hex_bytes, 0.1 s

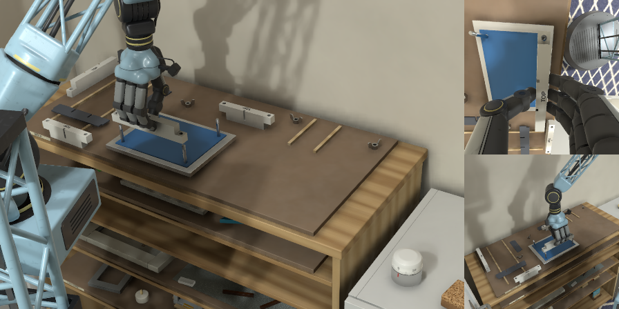R -254 884 1558, -3 100 -4, -57 -5 -82, 15, tips 0 -20 175, 30 18 178, 0 18 178, -30 18 177. Camera 1010, -3 54 84, 100 6 0

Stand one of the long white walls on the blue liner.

80880282E800800800FFB800800800800800800800800800800800800
